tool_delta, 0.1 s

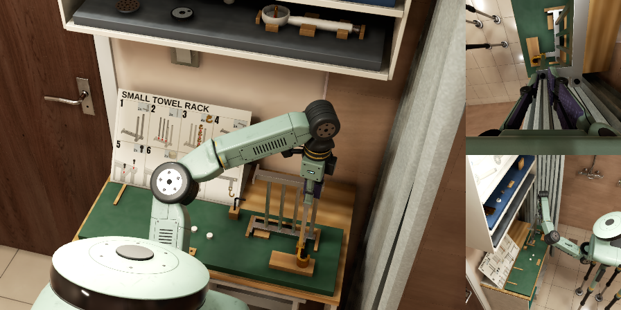R 209 1094 998, 0 100 0, 37 0 93, 17. Base. Camera 1375, 1 69 72, 100 -1 0

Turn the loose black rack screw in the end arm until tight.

R500500500500500496483 B500500500
